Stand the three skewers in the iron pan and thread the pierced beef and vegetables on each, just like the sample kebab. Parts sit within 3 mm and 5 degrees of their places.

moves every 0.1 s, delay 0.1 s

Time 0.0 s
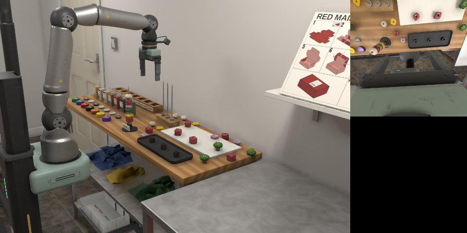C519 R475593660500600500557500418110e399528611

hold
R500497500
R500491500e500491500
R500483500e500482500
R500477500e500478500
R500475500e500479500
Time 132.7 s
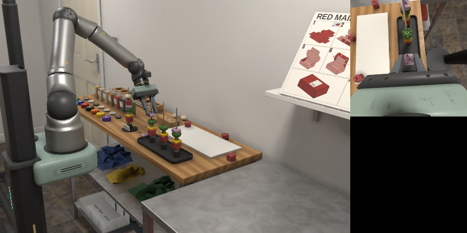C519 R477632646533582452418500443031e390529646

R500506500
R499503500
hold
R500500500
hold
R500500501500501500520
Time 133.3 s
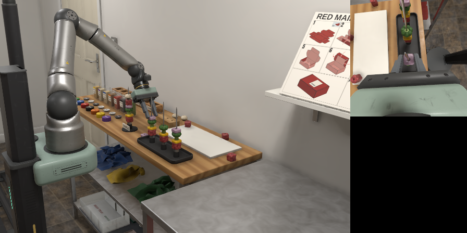C519 R477634646533582453418500443031e391531648

hold
R500500500
hold
R500500500501499500500
R499499502501496501500
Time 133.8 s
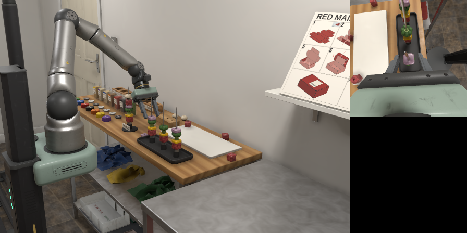C519 R477634646532582452417500444051e391531648

R497498504502491502500
R494497508503484503500
R492497511504478504500
R490497512504475505500
R489497512504473506500
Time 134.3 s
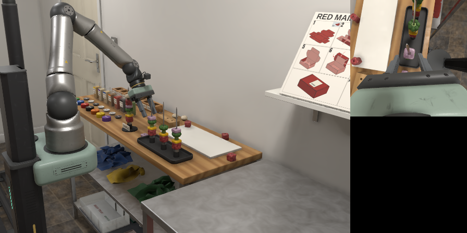C519 R474633650539586467436500423051e390525640

R488497512504473507500
R487498511503473507500
R488499510502473507500
R488499510502473507500
R488499510501473507500
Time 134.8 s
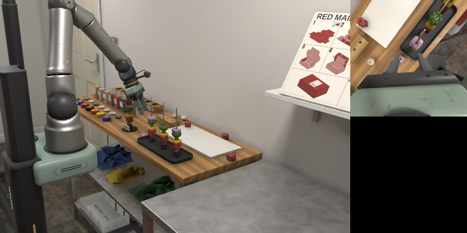C519 R468632656538592493483499401051e395515621

R488500509500473508500
R488501509499472508500
R489501508499472507500
R490502508498473507500
R491503508497473507500
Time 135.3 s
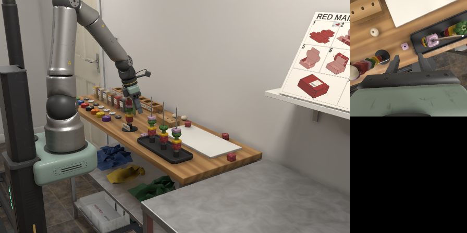C519 R461632661524597509535500406051e402511610

R492504507496472507500
R493505506495472506500
R494507506495472505500
R496509506495472505500
R498510505494472504500
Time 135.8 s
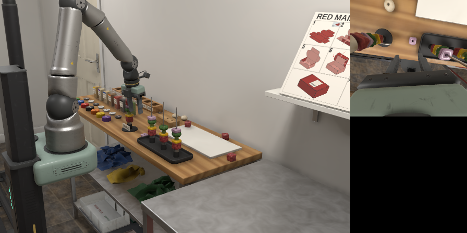C519 R458635665508599509578500437051e407513613

R499511504494472504500
R500512504493472503500
R503512503493473502500
R505514502493473501500e508510520
R507515502494472500500e507510520
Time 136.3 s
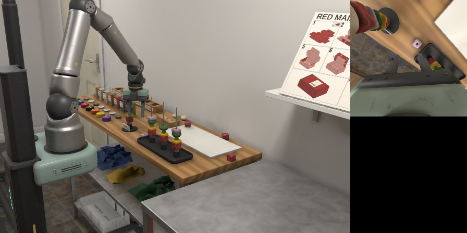C519 R458641667499600498599500485051e414517622

R508515502494472500500
R510515500493473499500
R512516499494473498500
R511517499494474498500
R511514499495477497500
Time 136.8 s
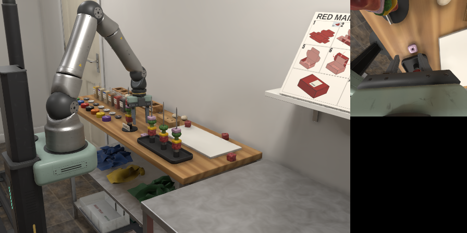C519 R463650667505599486593500537051e419523632

R509511499497481497500
R506508499498487499500
R504505500499493499500
R502502500
hold
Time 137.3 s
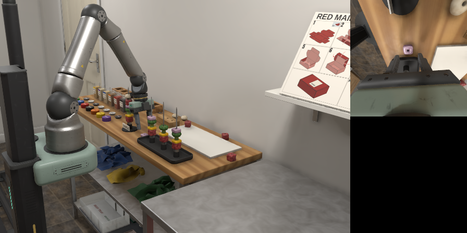C519 R467655667512598484580500560051e421526636

R500500499500500500500
R500500500
hold
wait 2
R500508500
R500516500
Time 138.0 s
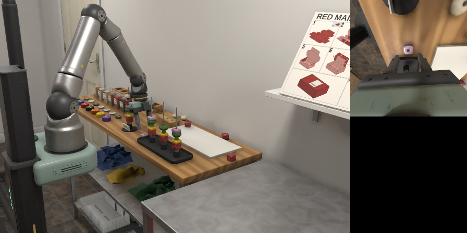C519 R467655667512598484580500560051e421526636

R500519500
R500518500
R500514500
R500509500
R500504500
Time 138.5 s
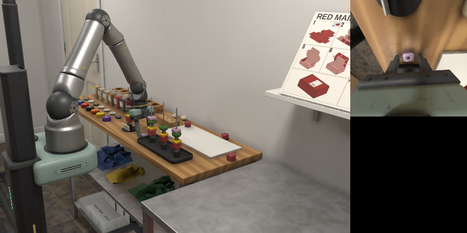C519 R467664667512598483580500560051e424531642

hold
hold
hold
R500500500500500500478
hold
hold
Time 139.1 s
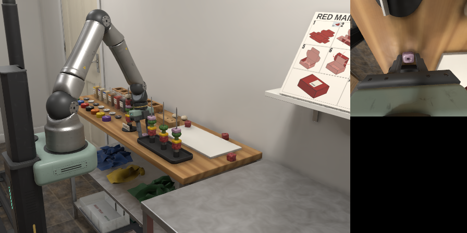C519 R467665667512598484580500560031e424531643

hold
R501496500
R503490501
R512487504499501499500
R526487509498501499500
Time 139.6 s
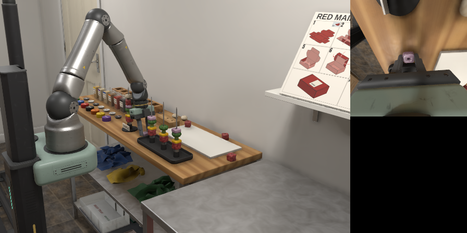C519 R468662667512598483580500560031e424530641

R541491510498501499500
R553495507500502500500e525514504
R555498505
R548500503502501501500
R536501502
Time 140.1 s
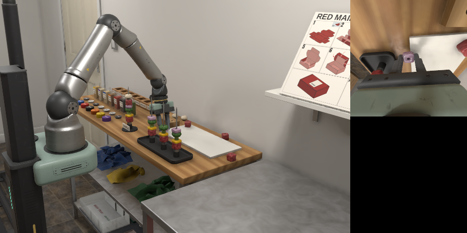C519 R493659671512598482582501558031e434536642

R523501501501501500500
R512501502
hold
hold
hold
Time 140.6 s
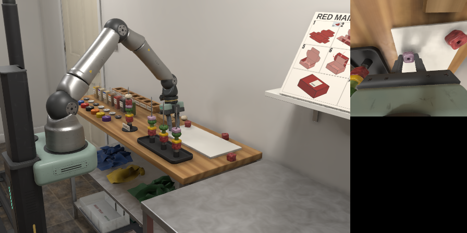C519 R502659671511598483582500557031e442540642

hold
R500504500
R500507500
R500507500
R500505500
hold
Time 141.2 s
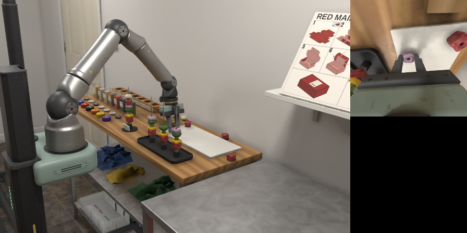C519 R502661671511598483582500557031e442541643

hold
R500500500
hold
R500500500500500500519
hold
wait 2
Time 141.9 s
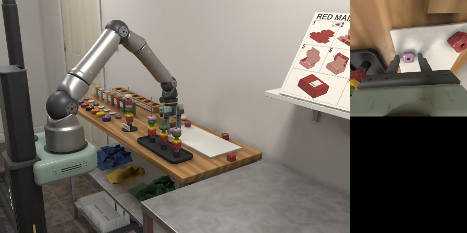C519 R502662671512598483582500557050e443542643

R500499500
R500495500497500498500
R500489499494500496500
R500482500491500493500
R501478499489500492500
R501482500490500493500
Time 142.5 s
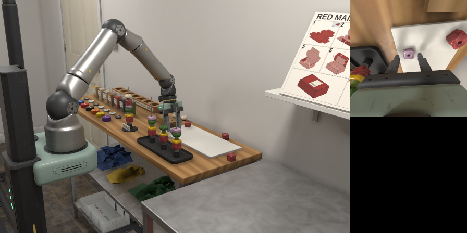C519 R502657671517595475582500557050e438541646

R501488499494500496500
R501494499497500498500
hold
hold
hold
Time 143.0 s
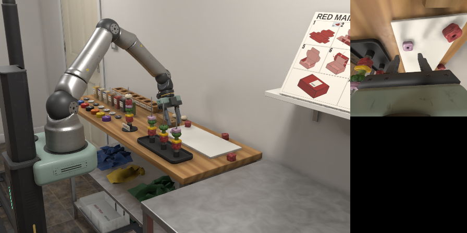C519 R503651671524591466582500557050e432541649

hold
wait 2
R499508499500501500500
R499515499
R500519500499501500500
R500519500
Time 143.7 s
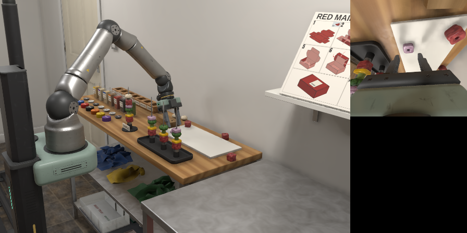C519 R502655670524591465583500556050e433542650

R500515501
R500509500
hold
R500501500
hold
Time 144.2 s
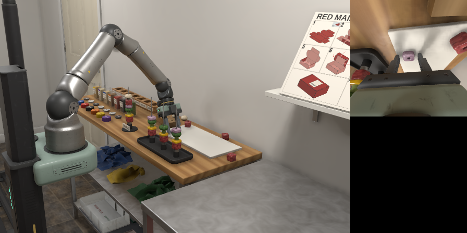C519 R502661670523590464583500556050e435546653

hold
R500500500500500500478
hold
hold
hold
R500496500e496498501
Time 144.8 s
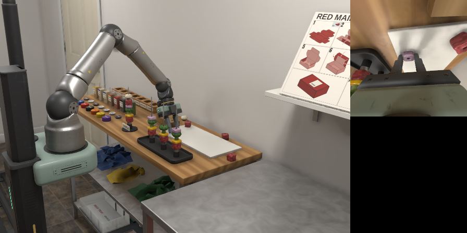C519 R502661670523590464583500556030e435546653

R500489500
R499480496500506500500
R498470489500514500500
R496464483500521500500
R494463479500524500500
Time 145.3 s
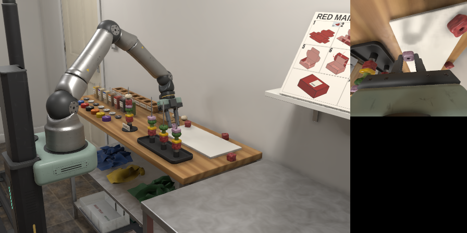C519 R502651667518591462590500543030e433542650

R495464477500526500500
R495463476500527500500
R494462476499527500500
R494462476499527500500
R495463476500527500500
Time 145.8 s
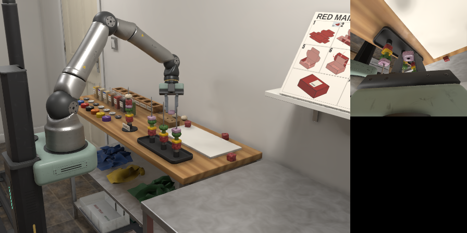C519 R498630655498591458600500494030e431533641

R495464475500526501500e497489485
R494465474500526501500
R493468474499526500500
R492473472499526500500
R491479471500526501500
